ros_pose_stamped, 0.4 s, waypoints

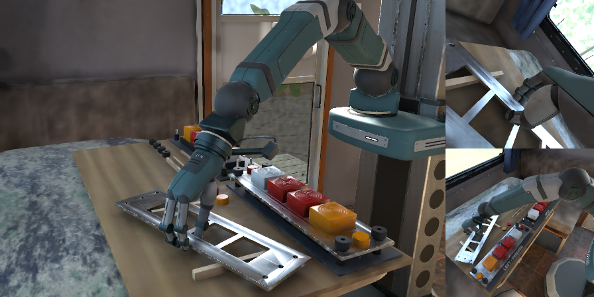R 742 316 351, 10 1 -100, 90 43 10, 19, tips 17 28 124, 24 62 125, 6 61 125. Base. Camera 941 862 681, -41 -86 -30, -90 43 0
pose: {position: {x: 0.7417, y: 0.3162, z: 0.3511}, orientation: {x: 0.531, y: 0.846, z: 0.032, w: 0.038}}
gripper: {position: 0.0190}
thumb: {thumb_x: 0.0168, thumb_y: 0.0279, thumb_z: 0.1242}
index: {index_x: 0.0239, index_y: 0.0625, index_z: 0.1254}
middle: {middle_x: 0.0060, middle_y: 0.0615, middle_z: 0.1253}
base: {forward: 0.0000, left: 0.0000, turn_left: 0.000}

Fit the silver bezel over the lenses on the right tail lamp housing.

pose: {position: {x: 0.7390, y: 0.3198, z: 0.3511}, orientation: {x: 0.480, y: 0.874, z: 0.015, w: 0.081}}
gripper: {position: 0.0044}
thumb: {thumb_x: 0.0148, thumb_y: 0.0439, thumb_z: 0.1202}
index: {index_x: 0.0229, index_y: 0.0551, index_z: 0.1226}
middle: {middle_x: 0.0057, middle_y: 0.0542, middle_z: 0.1221}
base: {forward: -0.0002, left: 0.0000, turn_left: 0.000}
